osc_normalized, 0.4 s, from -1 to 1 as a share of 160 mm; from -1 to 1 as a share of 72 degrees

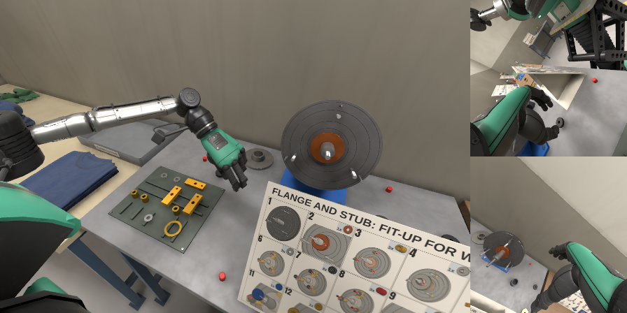R 473 -151 594, 0 0 -100, 100 0 0, 96, tips 15 -12 123, 21 106 124, 4 106 125, -13 107 122, -28 104 102. L 410 207 169, 12 -22 -97, 43 89 -15, 38, tips 15 -20 124, 23 -74 125, 6 -73 125, -10 -40 66, -21 -39 59. Base. Head 26 39. Camera 89 37 562, 68 33 -65, 43 -90 -1

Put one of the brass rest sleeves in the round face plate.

[0.000, 0.000, 0.000, 0.000, 0.000, 0.000, -1.00, 0.000, 0.000, 0.000, 0.000, 0.000, 0.000, 0.000, 0.000, 0.000, 0.000, 0.000, 0.000, 0.000, 0.000, 0.000, -0.161, 0.491, -0.304, 0.104, 0.048, -0.160, 0.17, 0.000, 0.000, 0.000, 0.000, 0.000, 0.000, 0.000, 0.000, 0.000, 0.000, 0.000, 0.000, 0.000, 0.000, 0.000, 0.000, 0.000, 0.000, 0.000, 0.000]
